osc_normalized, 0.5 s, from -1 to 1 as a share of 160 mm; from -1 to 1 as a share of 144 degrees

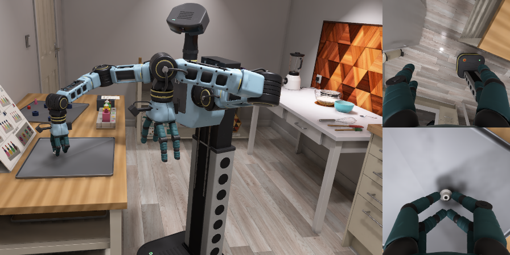R 539 -232 866, 0 0 -100, 9 -100 0, 18, tips 18 -17 130, 19 17 131, -19 7 127, -19 -6 128. L 389 420 1123, 0 0 -100, 0 -100 0, 112, tips 19 66 131, 19 -66 131, -19 -66 131, -19 66 131. Base. Camera 772 1170 1482, -51 -79 -33, -85 52 7

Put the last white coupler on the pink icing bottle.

[-0.511, -0.470, 0.247, -0.001, -0.001, -0.017, 0.95, 0.000, 0.000, 0.000, 0.000, 0.000, 0.000, 0.000, 0.000, 0.000, 0.000, 0.000, 0.000, -0.002, -0.003, 0.002, 0.000, 0.000, 0.000, -1.00, 0.000, 0.000, 0.000, 0.000, 0.000, 0.000, 0.000, 0.000, 0.000, 0.000, 0.000, 0.000, 0.000, 0.000, 0.000]
